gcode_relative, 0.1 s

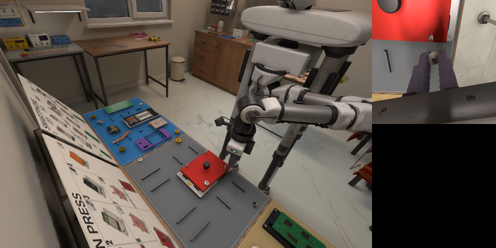R 555 94 83, -1 0 -100, -96 -28 0, 13. Base. Camera 975 260 556, -57 -55 -61, -73 68 7

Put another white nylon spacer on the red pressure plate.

G91 G1 X0.9 Y-3.7 Z-1.9 A-0.1 B-0.5 C-3.2 S9.3
